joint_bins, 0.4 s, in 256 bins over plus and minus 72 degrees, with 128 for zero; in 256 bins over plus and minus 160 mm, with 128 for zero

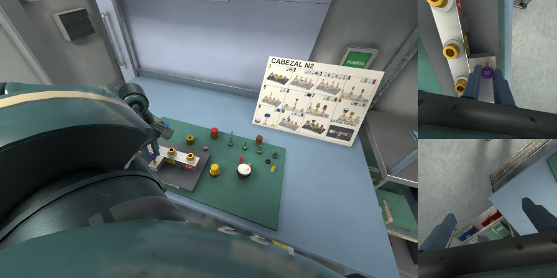R joints 117 56 -95 121 -68 97 -114, 358 -214 330, 0 0 -100, 0 100 0, 110. L joints 87 119 -107 134 -103 75 -66, 196 448 118, -1 1 -100, -99 -14 1, 21. Torso joints 494. Base. Head 47 46. Camera 84 59 563, 47 51 -72, 73 -68 0

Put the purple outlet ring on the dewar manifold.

128 128 128 128 128 128 128 255 126 127 124 126 125 124 129 25 128 128 128 128 128 128
